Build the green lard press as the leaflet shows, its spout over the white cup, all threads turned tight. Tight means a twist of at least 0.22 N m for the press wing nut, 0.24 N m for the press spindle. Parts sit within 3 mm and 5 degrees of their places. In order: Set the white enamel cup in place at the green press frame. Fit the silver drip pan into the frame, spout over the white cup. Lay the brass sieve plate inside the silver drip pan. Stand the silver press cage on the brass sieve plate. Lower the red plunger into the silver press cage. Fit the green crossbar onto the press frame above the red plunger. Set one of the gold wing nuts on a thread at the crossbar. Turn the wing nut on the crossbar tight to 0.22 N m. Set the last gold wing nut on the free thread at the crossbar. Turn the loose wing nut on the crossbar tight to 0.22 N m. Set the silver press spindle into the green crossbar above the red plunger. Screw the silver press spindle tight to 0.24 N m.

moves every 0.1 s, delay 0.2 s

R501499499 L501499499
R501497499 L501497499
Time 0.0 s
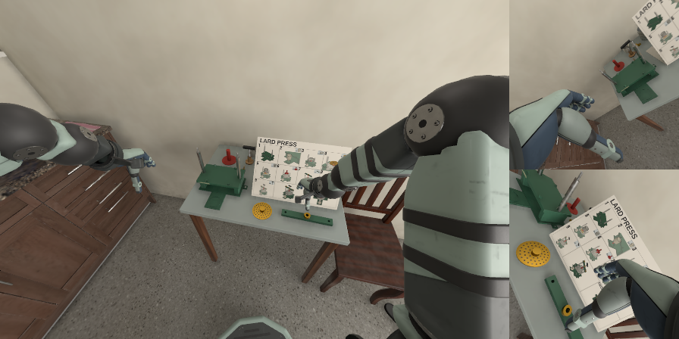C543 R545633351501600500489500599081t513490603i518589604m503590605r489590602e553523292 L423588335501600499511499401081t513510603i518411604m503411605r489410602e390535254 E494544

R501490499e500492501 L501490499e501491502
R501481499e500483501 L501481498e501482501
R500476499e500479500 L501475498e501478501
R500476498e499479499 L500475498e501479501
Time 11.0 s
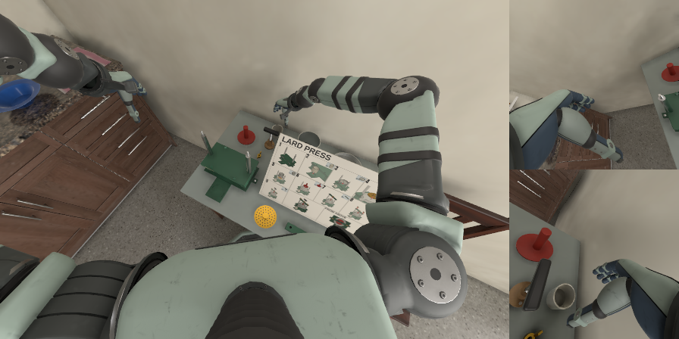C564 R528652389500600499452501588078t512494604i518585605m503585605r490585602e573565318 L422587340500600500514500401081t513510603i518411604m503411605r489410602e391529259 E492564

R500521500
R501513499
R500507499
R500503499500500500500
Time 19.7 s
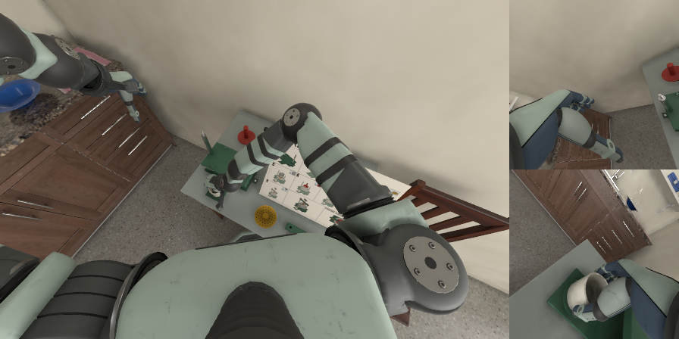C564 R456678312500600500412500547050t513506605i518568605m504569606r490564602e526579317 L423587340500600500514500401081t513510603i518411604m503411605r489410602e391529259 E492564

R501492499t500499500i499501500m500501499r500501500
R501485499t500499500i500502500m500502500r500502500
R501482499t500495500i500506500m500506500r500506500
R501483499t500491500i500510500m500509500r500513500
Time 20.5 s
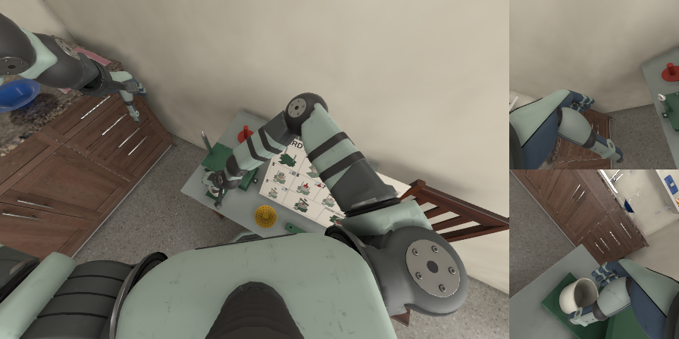C564 R456671312500600500412500547069t512497605i518579605m504579606r490578602e527573318 L423587340500600500514500401081t513510603i518411604m503411605r489410602e391529259 E492564

hold
hold
hold
R501500500
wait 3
R501488499t500503500i500496500m500497500r500497500
R501476499500500499500t500506500i500492500m500493500r500493500
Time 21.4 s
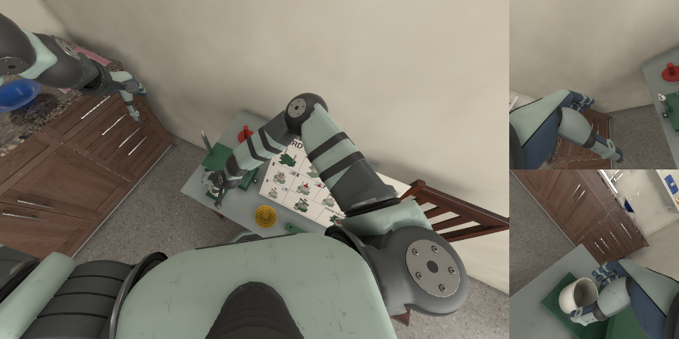C564 R456671312500600500412500547068t513499605i518579605m504580606r490580602e527573318 L423587340500600500514500401081t513510603i518411604m503411605r489410602e391529259 E492564

R501462499t500509500i500490500m500490500r500490500
R501451498499500499500t500511500i500489500m500489500r500489500e509465499
R501441499499500499500t500511500i500489500m500489500r500489500
R501437499499500498500t500510500i500490500m500489500r500489500
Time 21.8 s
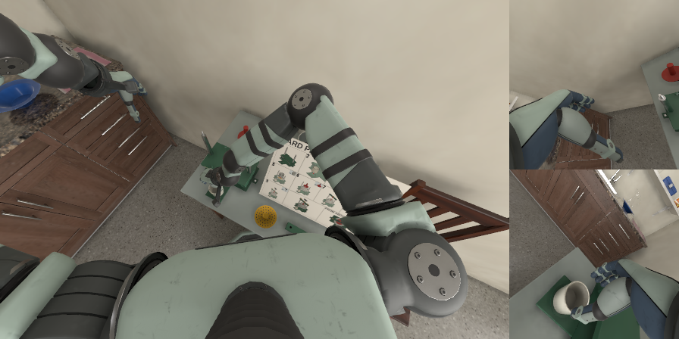C564 R456664312501600500412501547059t513503605i518574605m504576606r490576602e528565317 L423587340500600500514500401081t513510603i518411604m503411605r489410602e391529259 E492564

R501436499t500509500i500495500m500495500r500495500
R501439498499500498500t500503500i500496500m500495500r500496500
R503448501499500498500t500503500e513469489
R507458504499500498500t500507498i500494499m500496499e515478492
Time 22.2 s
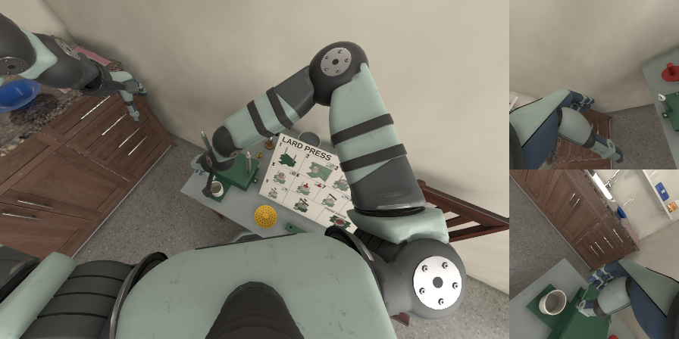C564 R456635312503600498412503547032t513516605i518561605m504561606r490561602e533545314 L423587340500600500514500401081t513510603i518411604m503411605r489410602e391529259 E492564

R514472512t500501500i500499500m500499500e520487496
R522485519500500499500t500501500i500501500e525495501
R532498527499500498500t500498500
R540507534499500498500t500499500
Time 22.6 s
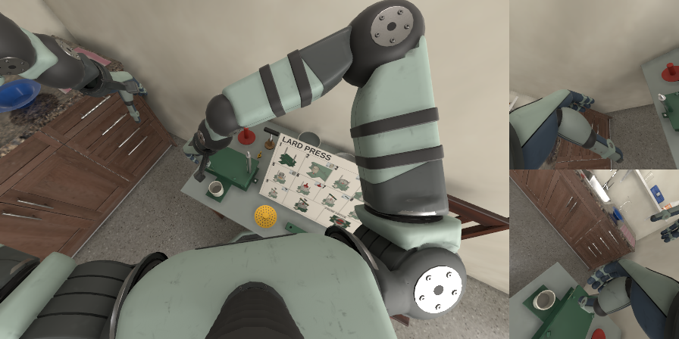C564 R459617315505600497412506547023t513522604i518557605m504558605r490560602e540534310 L423587341500600500514500401081t513510603i518411604m503411605r489410602e391529260 E492564

R545513539499500498500
R547514541499500498500
R548514542499500497500
R549514543499500497500e531517503
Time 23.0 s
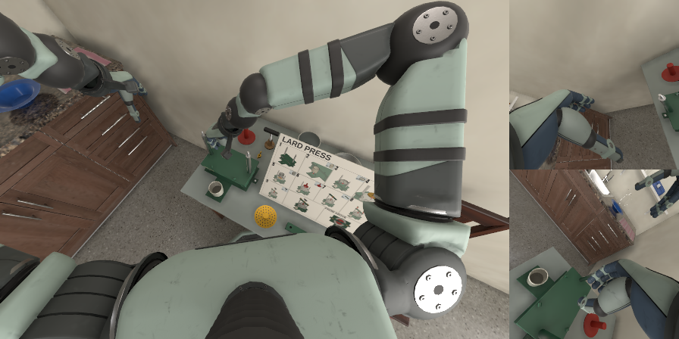C564 R475619329508600496412509547027t513520604i518559605m504559606r490560602e555536312 L423587340500600500514500401081t513510603i518411604m503411605r489410602e391529259 E492564

R548514541499500497500
R548514541498500498500
R550513539499500498500
R551513533499500497500
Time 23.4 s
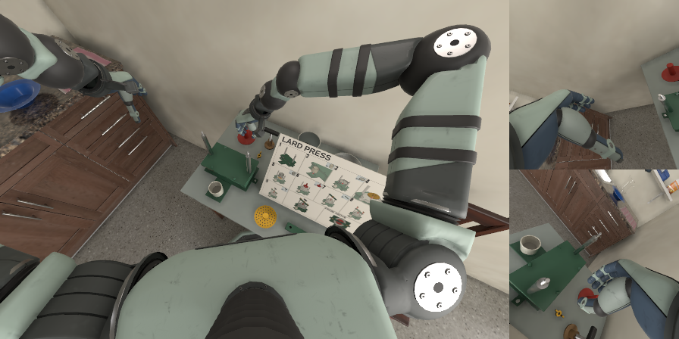C564 R493625345512599494413513547027t513519604i518559605m504559606r490560602e569543313 L423587340500600500514500401081t513510603i518411604m503411605r489410602e391529259 E492564

R555514520499500497500
R559514507499500497500
R562513497499500497500e533508487
R564514492
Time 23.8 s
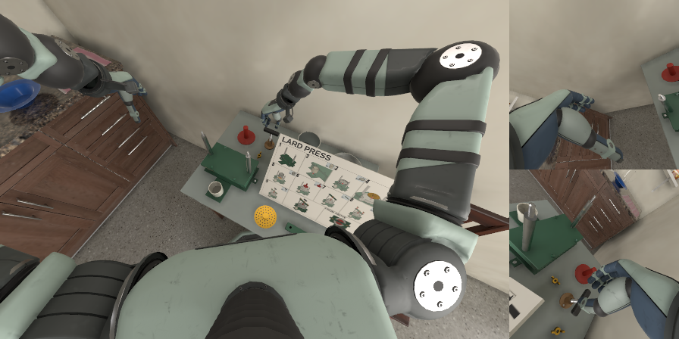C564 R518632361516598491413518546027t513519604i518559605m504559606r490560602e577547312 L423587340500600500514500401081t513510603i518411604m503411605r489410602e391529259 E492564

R563514490499500498500
R564514490499500497500
R563514491499500497500
R563514491499501497500
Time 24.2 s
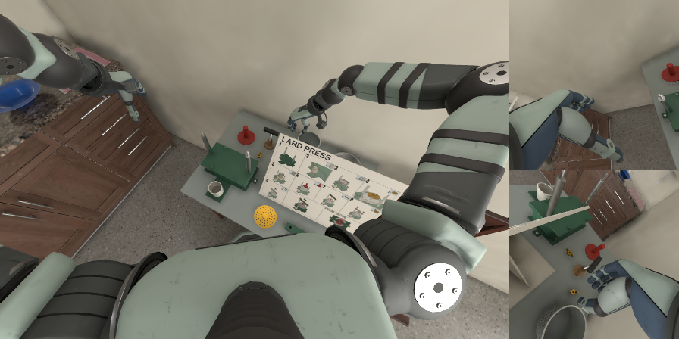C564 R542637360519598490414521546027t513519604i518559605m504559606r490560602e592549305 L422587340500600500514500401081t513510603i518411604m503411605r489410602e391529259 E492564

R561514491499501498500e520511485
R557514492499500498500e516512488
R547520492499500498500
R536526494499500498500
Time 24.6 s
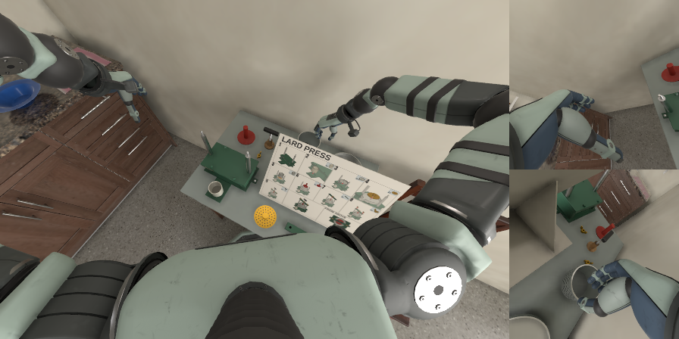C564 R570644356522597489415525546027t513519604i518559605m504559606r490560602e603553297 L422587340500600500514500401081t513510603i518411604m503411605r489410602e391529259 E492564

R521535497
R510542499500500498500
R503540499
R500535499500500499500
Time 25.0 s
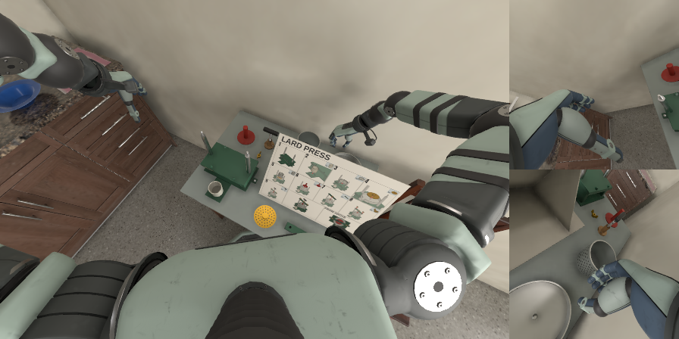C564 R589654354524596487415528546027t513519604i518559605m504559606r490560602e605560296 L422587340500600500514500401081t513510603i518411604m503411605r489410602e390529259 E492564

R499525499
R498515499
R499508499
hold
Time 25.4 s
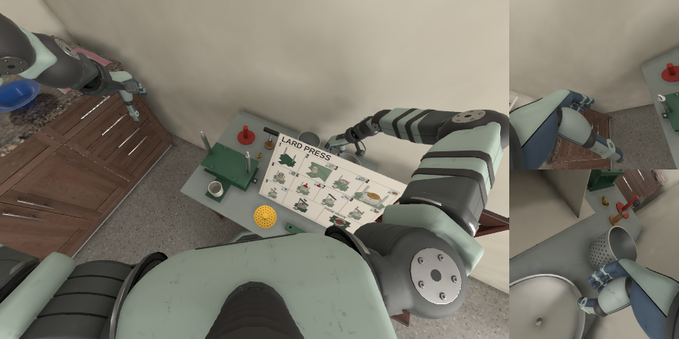C564 R590672353526596486416529545027t513519604i518559605m504559606r490560602e602568301 L422587340500600500514500401081t513510603i518411604m503411605r489410602e390529259 E492564

hold
hold
hold
hold
R499499499
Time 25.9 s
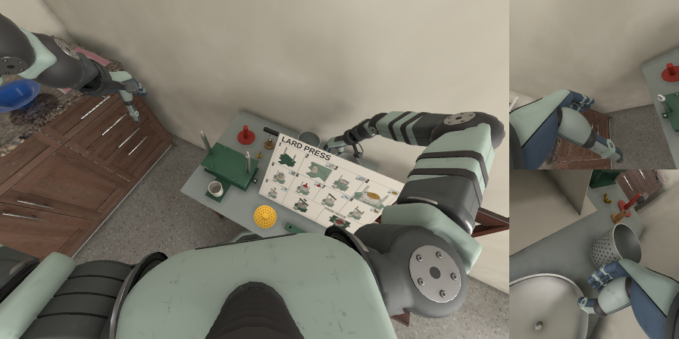C564 R590674354526596487416529545027t513519604i518559605m504559606r490560602e601570302 L422587340500600500514500401081t513510603i518411604m503411605r489410602e390529259 E492564

R498499499
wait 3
R500504495t500503500i500497500m500496500r500496500
R501509493499499500500t500505500i500496500m500494500r500495500
R501512494i500496500r500495500
